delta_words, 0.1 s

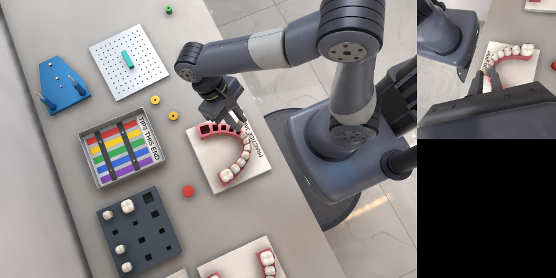R 79 897 300, 50 79 -35, -58 0 -82, 18. Base. Camera 1868, 0 96 27, 100 0 0

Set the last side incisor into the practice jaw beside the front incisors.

R down 4 close 18 B500500500
